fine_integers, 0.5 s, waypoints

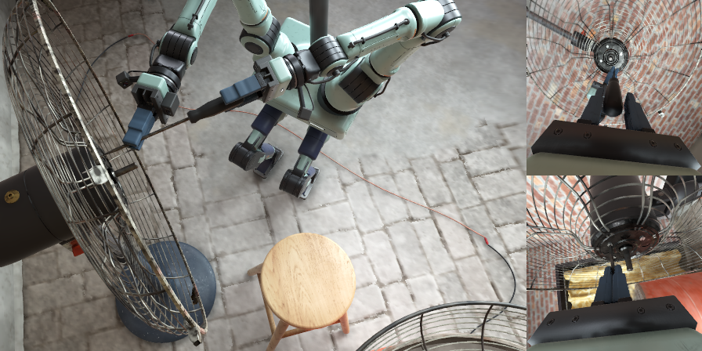R 545 -86 1065, 97 23 -1, -2 1 -100, 5. L 380 18 1070, 85 -53 -2, 17 24 96, 38. Camera 762 321 1775, -36 -21 -91, -51 86 1
54493,-8610,106499,-13125,10540,-10231,502,37962,1815,107044,12846,9862,5567,3834

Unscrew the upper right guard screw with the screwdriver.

54500,-8600,106502,-13127,10577,-10181,0,38017,1887,107036,15646,6192,9749,3834
